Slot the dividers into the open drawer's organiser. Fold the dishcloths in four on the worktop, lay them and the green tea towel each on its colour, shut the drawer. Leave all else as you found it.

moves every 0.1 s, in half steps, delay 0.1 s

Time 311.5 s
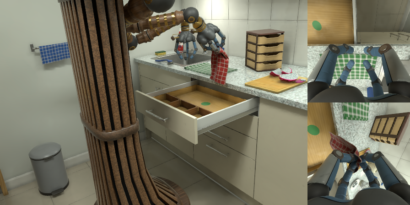C520 R593562645560571537580450467008t500484674i509501671m502512672r490498671e447519622 L555587726500600500403500523049t500535679i535500679m500465679r466500679e458554726

hold
hold
hold
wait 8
Re504512498
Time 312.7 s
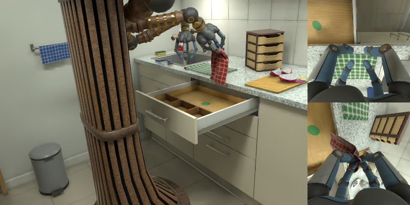C520 R593562646560571537580450466008t500485673i509501671m502512672r490498671e446519622 L555587726500600500403500523049t500535679i535500679m500465679r466500679e458554726

Re507540488
Re511564478
Re513572475
Re516572475
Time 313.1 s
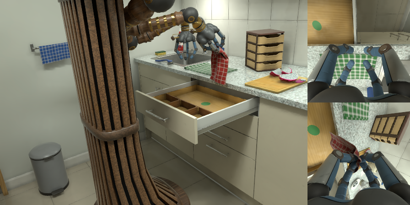C520 R593562645560571536579450466008t500485673i509501671m502512672r490498671e448531617 L555587726500600500403500523049t500535679i535500679m500465679r466500679e458554726

Re520570473
Re524570471
Re527568470
Re530566470
